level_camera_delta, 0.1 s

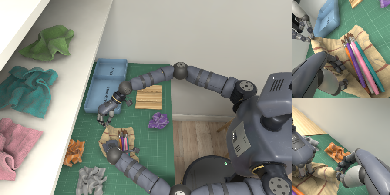R -214 947 586, -12 93 -35, -89 -26 -38, 0, tips 16 42 123, 23 55 125, 6 55 124, -10 42 58, -22 41 52. L -169 1042 463, -12 99 -3, 26 0 -96, 25, tips 16 -30 123, 24 -69 125, 6 -69 124, -10 -41 58, -21 -41 53. Base. Camera 1840, 0 78 63, 100 0 0

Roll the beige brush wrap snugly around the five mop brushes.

R500500500500500500501t500501500i500499500m500499500r500500501l500499500 L501499498500500500495t500498500i500502500m500503500r499499499l500499499 B500500500
